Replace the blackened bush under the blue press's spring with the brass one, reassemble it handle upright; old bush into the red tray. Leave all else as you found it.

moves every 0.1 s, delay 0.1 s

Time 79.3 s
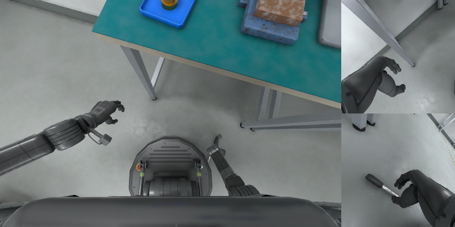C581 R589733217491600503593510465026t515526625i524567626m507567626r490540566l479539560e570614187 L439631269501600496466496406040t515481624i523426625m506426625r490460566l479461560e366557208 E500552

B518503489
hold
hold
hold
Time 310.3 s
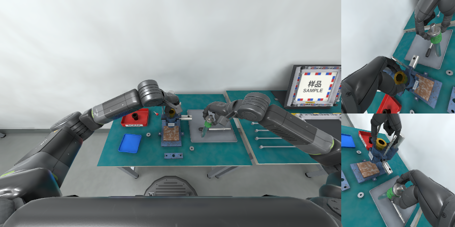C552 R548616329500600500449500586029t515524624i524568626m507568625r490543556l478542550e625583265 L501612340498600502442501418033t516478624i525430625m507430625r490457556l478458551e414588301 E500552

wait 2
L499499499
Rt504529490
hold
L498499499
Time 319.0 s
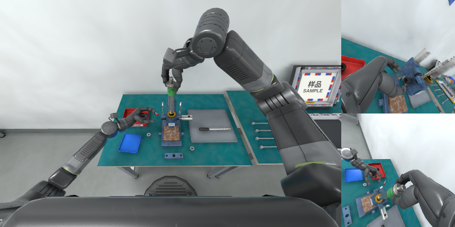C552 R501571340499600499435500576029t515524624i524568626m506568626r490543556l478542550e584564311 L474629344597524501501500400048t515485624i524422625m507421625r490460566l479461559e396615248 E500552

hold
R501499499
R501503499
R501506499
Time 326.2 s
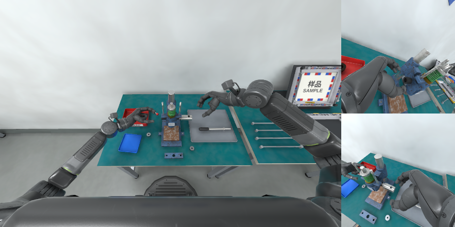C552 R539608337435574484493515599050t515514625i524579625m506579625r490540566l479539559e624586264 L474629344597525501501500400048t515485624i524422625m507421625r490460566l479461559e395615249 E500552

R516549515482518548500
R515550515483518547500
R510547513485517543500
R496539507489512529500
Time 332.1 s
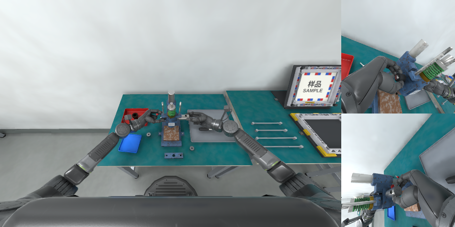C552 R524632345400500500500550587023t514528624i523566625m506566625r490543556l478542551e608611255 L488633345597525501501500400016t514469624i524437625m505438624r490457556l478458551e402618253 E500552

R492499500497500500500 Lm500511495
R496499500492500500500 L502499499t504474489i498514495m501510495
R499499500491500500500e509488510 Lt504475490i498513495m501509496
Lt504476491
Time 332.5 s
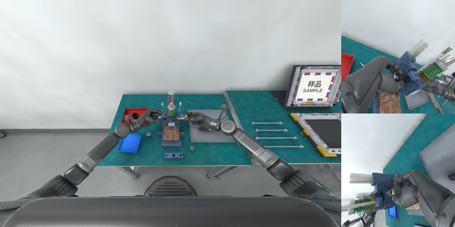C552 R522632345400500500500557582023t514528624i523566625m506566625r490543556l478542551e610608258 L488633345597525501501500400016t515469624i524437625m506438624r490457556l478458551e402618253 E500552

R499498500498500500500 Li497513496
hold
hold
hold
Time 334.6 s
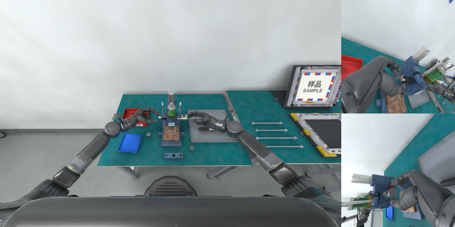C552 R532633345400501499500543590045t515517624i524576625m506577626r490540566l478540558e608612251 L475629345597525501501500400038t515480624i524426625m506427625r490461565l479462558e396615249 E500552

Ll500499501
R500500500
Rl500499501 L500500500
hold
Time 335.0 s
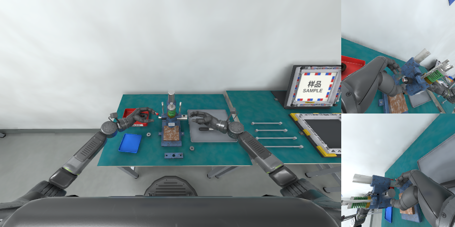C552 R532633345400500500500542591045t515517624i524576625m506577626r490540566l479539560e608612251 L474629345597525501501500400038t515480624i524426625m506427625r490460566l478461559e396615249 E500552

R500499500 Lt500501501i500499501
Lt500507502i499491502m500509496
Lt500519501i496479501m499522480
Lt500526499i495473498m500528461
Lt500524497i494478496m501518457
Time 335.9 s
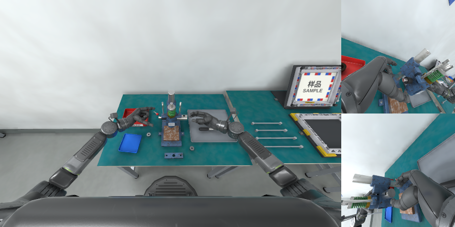C552 R532633345400500500500542591045t515517624i524576625m506577626r490540566l479539560e608612251 L474629345597525501501500400071t515512623i516395624m506457576r490460566l478461559e396615249 E500552

hold
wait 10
R500499491499486485500 L482492497t500493502i499508502
R500499482499473470500 L466486496501500501500t500487502i499513502e481486490
R502498479499468462500 L465490502503503507500t500484501i500516501
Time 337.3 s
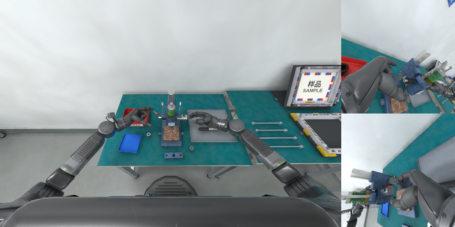C552 R532634341404520481492544590045t515517624i524576625m506577626r490540566l479539560e614604258 L467626344597525501501500400061t515506624i515402626m506456575r490460566l478461559e392612247 E500552

R499502477498471462500 L477500511505507513500t500488500i500511500
R495509476499489468500 L491510520507510519500t500491500i500510500
R489516474502508476500 L504517525508511523500t500489500i500511500
R484518471504517481500 L511520526508511525500t500488500i500511500
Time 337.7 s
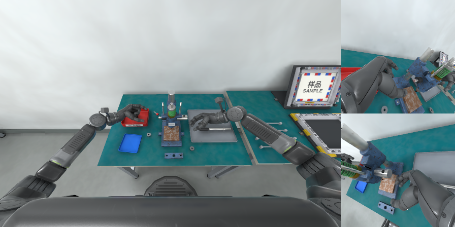C552 R531639330426558465497549587045t515517624i524576625m506577626r490540566l479539560e619594265 L462631350588548493488508401038t515491625i515418626m506456575r490460566l478461559e391608256 E500552

R482517470506520482500 L513522527509512527500t500490500i500511500
R481518472506521483500 L512524529510512528500t500491500i500506500
R479518475506521483500 L514525531511513529500t500501500
R472516483506520484500e458541503 L517530535512515533500t501493498i501511498m500500499r500500499l500500499
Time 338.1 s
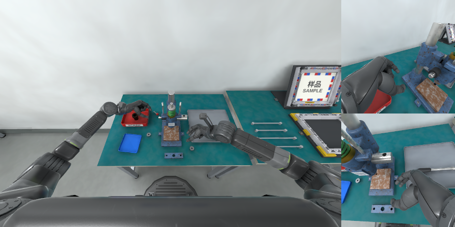C552 R524648320437577490533538586045t515517624i524576625m506577626r490540566l479539560e613604261 L466642362560579488466512407023t515480625i515427626m506456575r490460566l478461559e398605275 E500552

R466512492505517486500 L520535539514517537500t500498500i500503500r499500500l501500500
R460508501504514488500 L522539542515518540500t501492499i501507499r500500499
R457506507502511490500 L521537540514517539500t501482496i502516495m500500497r500500497l500500498
R456504509502509492500 L514522525509511525500t499500500i499497500m500500501r500500501l500500501
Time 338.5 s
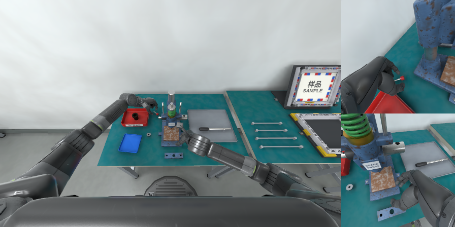C552 R509652319451587507556525579045t515517624i524576625m506577626r490540566l479539560e590619266 L472658379509599496440503420008t516471623i516438624m506456573r490460565l479461559e417600294 E500552

R459503508502508493500e444513519 L506508509505504511500t499506501r500500501l500500501
R474501504502505495500 L499501499502500502500t499510502
R489499501
hold
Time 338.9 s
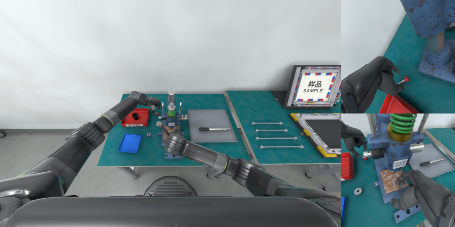C552 R498653322458590512564519575045t515517624i524576625m506577626r490540566l479539560e575622271 L474661382500600500436500423018t515476624i515430625m506456575r490460566l479461560e421599297 E500552

hold
hold
hold
R501499498 L501498498
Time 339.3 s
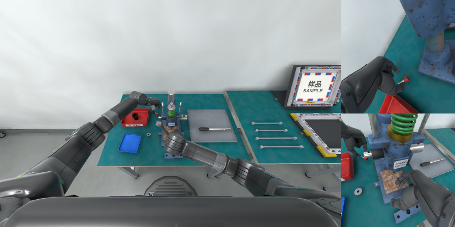C552 R498653322458590512563519575045t515517624i524576625m506577626r490540566l479539560e574622271 L473661382500600500437500423019t515477624i515430625m506456575r490460566l479461560e421599296 E500552

L502498498
hold
hold
hold
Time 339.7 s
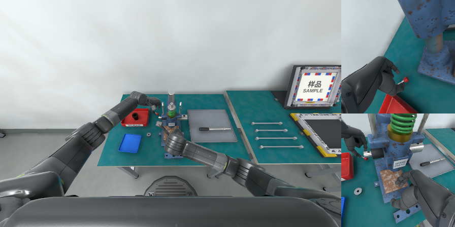C552 R498653322458590512563520575045t515517624i524576625m506577626r490540566l479539560e575622271 L474661381500600500437500423019t515477624i515430625m506456575r490460566l479461560e421599296 E500552

L500505499500501500500
L500512499500502500500
L501516499500503500500
L501516500
L501516499500502500500
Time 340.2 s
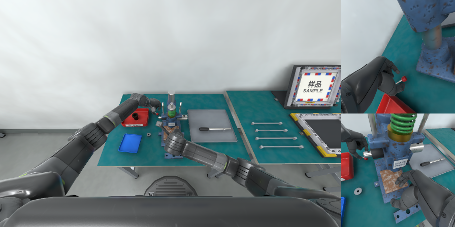C552 R498653322458590512563520575045t515517624i524576625m506577626r490540566l479539560e575622271 L474666381500600500434500425019t515477624i515430625m506456575r490460566l479461560e424600297 E500552

L500515499500502500500
L500509499
hold
hold
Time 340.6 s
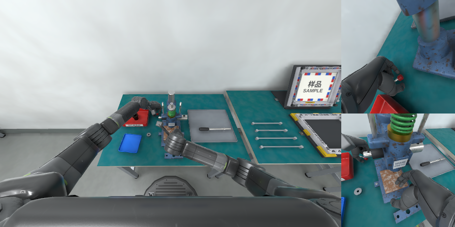C552 R498653322458590512563520575045t515517624i524576625m506577626r490540566l479539560e575622271 L474671381500600500433500426019t515477624i515430625m506456575r490460566l479461560e427601297 E500552

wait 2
Lt500497500i500502500
Lt500495500i500504500
Li500504500
Lt500496500i500504500
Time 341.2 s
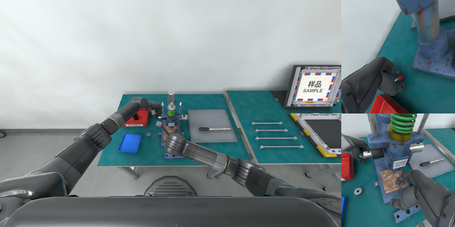C552 R498653322458590512563520575045t515517624i524576625m506577626r490540566l479539560e575622271 L474671381500600500433500426014t515473624i515432625m506457574r490460566l479461560e427601297 E500552

Lt500496500i500504500
Li500505500
Lt500496500i500505500
Lt500496500i500505500
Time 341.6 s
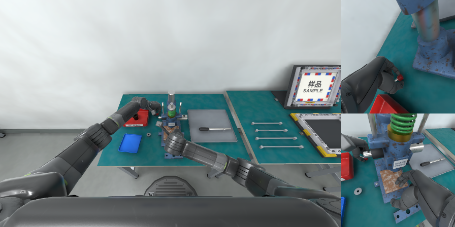C552 R498653322458590512563520575045t515517624i524576625m506577626r490540566l479539560e575622271 L474671381500600500433500426007t515469624i515437625m506457574r490460566l479461560e427601297 E500552

Lt500499500i500501500
Lt501495498i501506498m500500499r500500499l500500499
Lt501489496i502512495m500500497r500500497l500500497
Lt502483495i503517494l501500497
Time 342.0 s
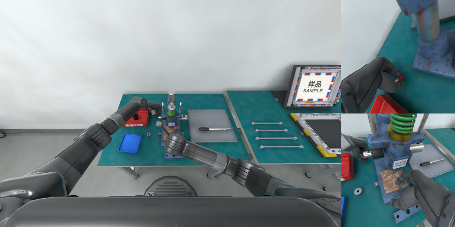C552 R498653322458590512563520575045t515517624i524576625m506577626r490540566l479539560e575622271 L474671381500600500433500426005t515468624i516439625m506456574r490460565l478461559e427601297 E500552

L500497499t502484495i503515495m500500497r500500497
L501486499m500500497r500500497l501499498
L500473499500500499500m500500497l501500498
L500464496497499494500m500500497r500500497l500500498
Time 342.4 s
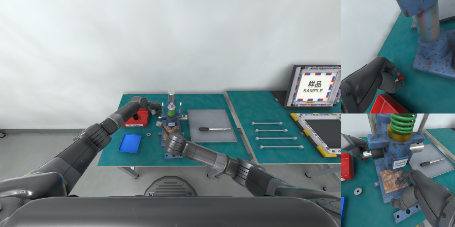C552 R498653322458590512563520575045t515517624i524576625m506577626r490540566l479539560e575622271 L474668381500600500433500426004t515467624i517440625m506456570r490460562l479460556e424600297 E500552

L498462490491497487500m500500497l500500498e479492498
L498460481483493476500m500500497r500499497l500500498e476496493
L496458474476490466500
L496457469472488460500m500500497r500499498l500499498
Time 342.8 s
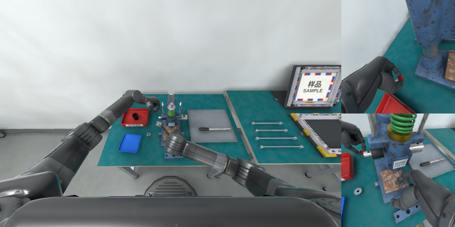C552 R498653322458590512563520575045t515517624i524576625m506577626r490540566l479539560e575622271 L474652376525596485439503421004t515467624i517440625m506456566r490459559l479460553e414599293 E500552

L497457468472488458500
L498458467472488458500
L498460466472488458500m500499498r499499499l500499499
L500462466473489460500
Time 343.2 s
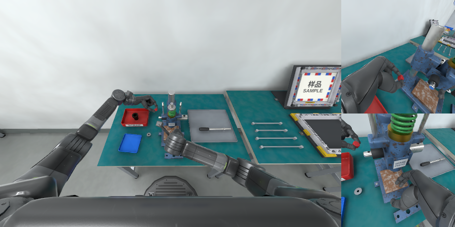C552 R498653322458590512563520575045t515517624i524576625m506577626r490540566l479539560e575622271 L475633362575555463455502411004t515467624i517440625m506456564r490459557l478459552e408607281 E500552

L503466468475490463500e494524460
L509474473480492471500r500499499e498520466
L514484479486495480500
L519493486493497489500
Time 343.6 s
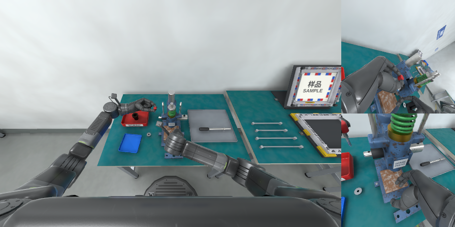C552 R498653322458590512563519575045t515517624i524576625m506577626r490540566l479539560e575622271 L478619350594504466466491406004t515467624i517440625m506455562r490458556l478458551e406615268 E500552

L521499490
L515501495
L506500498t503485495r500499500
hold
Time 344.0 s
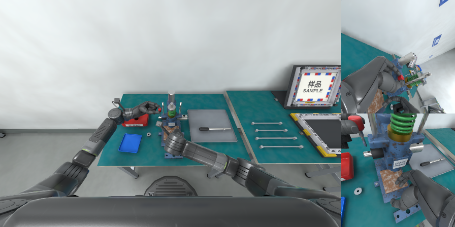C552 R498653322458590512563519575045t515517624i524576625m506577626r490540566l479539560e575622271 L484618347594496467467490406004t515467624i517440625m506455562r490457556l478458551e408617265 E500552

hold
hold
hold
L501500500
hold
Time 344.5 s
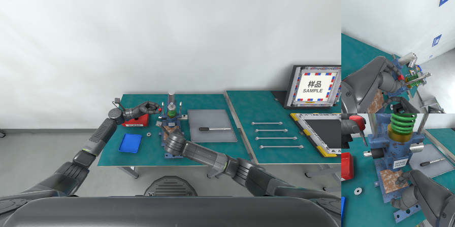C552 R498653322458590512563519575045t515517624i524576625m506577626r490540566l479539560e575622271 L484618347594496467467489406004t516467624i517440625m506455562r490457556l478458551e408617265 E500552

hold
hold
L501501500499500500500
L501504500
L501505500499500500500
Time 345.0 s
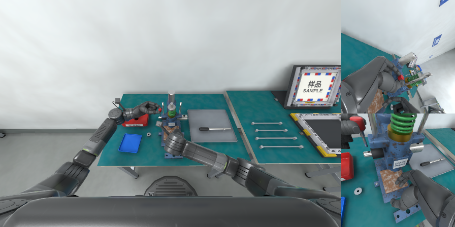C552 R498653322458590512563519575045t515517624i524576625m506577626r490540566l479539560e575622271 L484619347594496467467489406004t516467624i517440625m506455562r490457556l478458551e409618265 E500552

L501505499499500500500
L501506499
L501507499
L501504499
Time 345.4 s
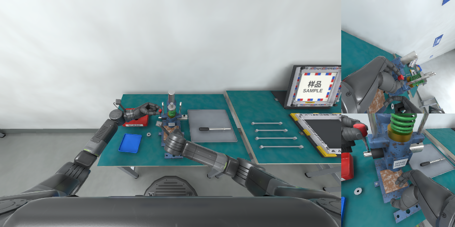C552 R498653322458590512563519575045t515517624i524576625m506577626r490540566l479539560e575622271 L484622347594496467467488406004t516467624i517440625m506455562r490457556l478458551e410618265 E500552

hold
hold
L500504499
L500508498
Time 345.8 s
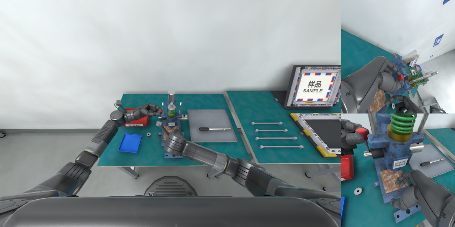C552 R498653322458590512563519575045t515517624i524576625m506577626r490540566l479539560e575622271 L484623347594496467467488406004t516467624i517440625m506455562r490457556l478458551e410618265 E500552

L501510498
L501509499
hold
L501502499t503485495i501515494
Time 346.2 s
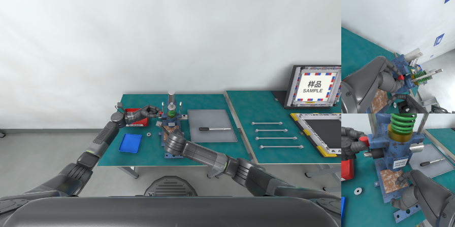C552 R498653322458590512563519575045t515517624i524576625m506577626r490540566l479539560e575622271 L484626347594495467467488406004t516467624i517440625m506455562r490457556l478458551e411619265 E500552

hold
hold
hold
Lt502488496i502511496
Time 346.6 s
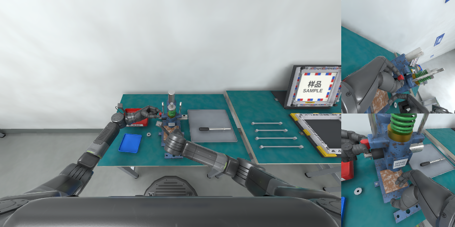C552 R498653322458590512563519575045t515517624i524576625m506577626r490540566l479539560e575622271 L484627346594496467467488406004t516467624i516440625m506455562r490457556l478458551e412619264 E500552

Lt501496499i501504499
Lt500501500i500499500
Lt500501500
Lt500502500i499499500
